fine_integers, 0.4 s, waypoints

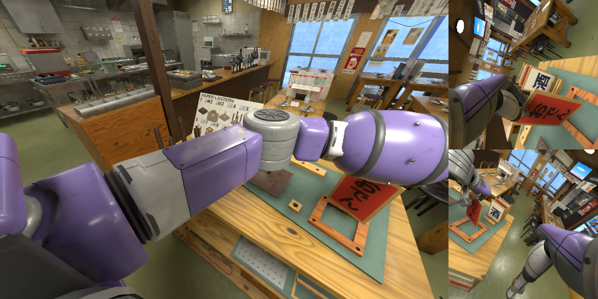R 421 -361 354, 0 0 -100, 100 0 0, 96, tips 15 -12 123, 21 106 124, 4 106 125, -13 107 122. L 621 -80 249, 23 45 -86, -93 35 -6, 0, tips 15 -43 124, 24 -54 125, 7 -55 124, -10 -43 56. Base. Head 40 37. Camera 133 56 555, 61 51 -60, 65 -76 0
42089,-36072,35356,22204,22212,39,9600,1497,-1204,12306,2111,10565,12424,396,10633,12532,-1253,10669,12162,62060,-7951,24871,-15246,21719,3369,0,1512,-4266,12372,2403,-5430,12517,664,-5500,12443,-1021,-4333,5600,0,0,0,7019,6484

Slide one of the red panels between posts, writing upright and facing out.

42073,-36064,35360,22203,22209,25,9600,1492,-1200,12307,2112,10562,12425,393,10631,12533,-1256,10666,12164,62035,-7961,24882,-15243,21726,3358,0,2298,-8872,9067,1729,-2893,11087,374,-3110,10850,-1020,-4341,5603,-2092,6745,-792,7031,6470
